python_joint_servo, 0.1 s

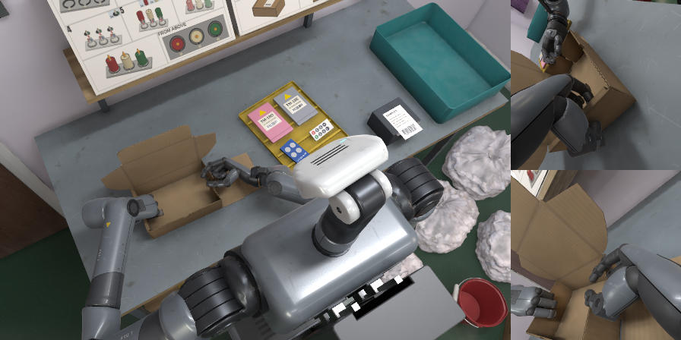R joints -7 20 -40 107 57 -14 42, 449 68 66, 2 99 -16, 99 -4 -9, 6, tips 22 33 118, 25 65 123, 6 45 63, -14 43 56. L joints -1 60 -20 115 78 -63 -73, 449 278 34, 25 10 -96, 5 99 12, 4, tips 17 -31 106, 25 -54 104, 6 -49 68, -14 -43 53. Torso joints 657. Base. Camera -56 227 1189, 37 -24 -90, -50 -87 3
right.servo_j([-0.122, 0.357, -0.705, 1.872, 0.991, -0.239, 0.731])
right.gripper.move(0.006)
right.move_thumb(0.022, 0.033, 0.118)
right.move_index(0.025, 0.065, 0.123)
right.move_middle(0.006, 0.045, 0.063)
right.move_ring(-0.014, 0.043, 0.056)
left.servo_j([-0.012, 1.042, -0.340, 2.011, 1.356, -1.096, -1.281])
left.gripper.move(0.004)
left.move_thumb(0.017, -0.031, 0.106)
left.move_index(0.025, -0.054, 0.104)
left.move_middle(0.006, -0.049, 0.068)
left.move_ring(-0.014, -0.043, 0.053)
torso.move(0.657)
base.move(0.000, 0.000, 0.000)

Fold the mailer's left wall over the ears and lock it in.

right.servo_j([-0.130, 0.346, -0.699, 1.873, 0.977, -0.257, 0.738])
right.gripper.move(0.014)
right.move_thumb(0.019, 0.025, 0.119)
right.move_index(0.026, 0.068, 0.124)
right.move_ring(-0.013, 0.043, 0.057)
left.servo_j([-0.016, 1.026, -0.345, 1.978, 1.386, -1.088, -1.317])
left.gripper.move(0.000)
left.move_thumb(0.019, -0.044, 0.101)
left.move_index(0.025, -0.052, 0.104)
left.move_middle(0.006, -0.048, 0.068)
left.move_ring(-0.014, -0.043, 0.056)
torso.move(0.656)
